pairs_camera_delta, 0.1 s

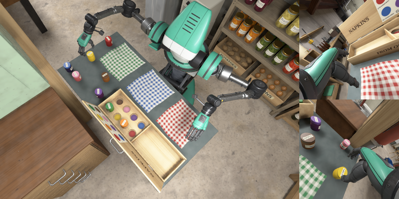R -425 -340 1336, -5 39 92, -63 70 -33, 69, tips 15 5 125, 24 89 125, 6 89 125, -10 40 66, -21 39 60. L 244 181 1136, -23 61 75, 47 -61 64, 96, tips 15 12 123, 21 -106 124, 4 -106 125, -13 -107 122, -28 -104 102. Base. Camera 1264, 5 -37 -93

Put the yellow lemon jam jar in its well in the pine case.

R: position x=-10 y=-5 z=+39 rotation rx=-0.1 ry=+0.9 rz=+2.3 grip=-1 thumb thumb_x=+0 thumb_y=+0 thumb_z=+0 index index_x=+0 index_y=+0 index_z=+0 middle middle_x=+0 middle_y=+0 middle_z=+0 ring ring_x=+0 ring_y=+0 ring_z=+0 little little_x=+0 little_y=+0 little_z=+0 | L: position x=+0 y=+0 z=+0 | base forward=+0 left=+0 turn_left=+0.0
